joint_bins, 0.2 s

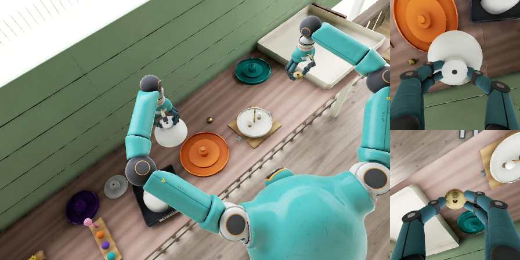R joints 120 60 -83 68 111 -105 -54, 537 -241 1188, 0 0 -100, 0 100 0, 33, tips 0 -25 145, 12 25 147, -12 24 146. L joints 130 77 -102 77 -63 99 118, 497 359 1179, 0 1 -100, -8 100 1, 39, tips 0 28 145, 12 -28 146, -12 -28 146. Torso joints 472. Base. Camera -166 259 2051, 56 0 -83, -24 -96 -16

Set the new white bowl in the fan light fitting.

128 128 128 128 128 128 128 36 128 128 128 128 128 128 128 128 128 131 116 134 139 134 126 152 48 128 128 128 128 128 128 128 128 128 128 128 128 128
